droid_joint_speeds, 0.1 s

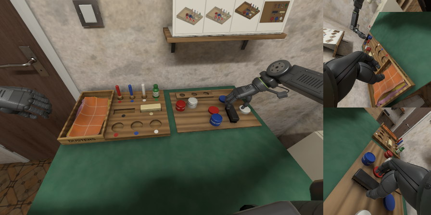R joints 98 76 -108 76 131 -74 -84, 473 -436 870, 0 0 -100, 25 97 0, 54, tips 13 6 105, 17 73 106, 3 72 105, -11 73 102, -23 74 92. L joints 94 78 -78 105 123 -77 -72, 455 299 1001, 28 -2 -96, 9 100 1, 19, tips 16 -28 105, 18 -60 105, 3 -60 105, -10 -61 102, -23 -62 92. Torso joints 627. Base. Head -12 46. Camera 132 -17 1298, 68 -14 -72, -20 -98 0

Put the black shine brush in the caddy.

[-0.11, -0.02, -0.03, -0.03, 0.04, 0.10, -0.09, 0.33, 0.000, 0.000, 0.000, 0.000, 0.000, 0.000, 0.000, 0.000, 0.000, 0.000, 0.000, 0.000, 0.000, 0.000, 0.000, 0.00, 0.00, 0.00, 0.00, 0.00, 0.00, 0.00, 0.77, 0.000, 0.000, 0.000, 0.000, 0.000, 0.000, 0.000, 0.000, 0.000, 0.000, 0.000, 0.000, 0.000, 0.000, 0.000, 0.000, 0.000, 0.000, 0.00, 0.00, 0.00]
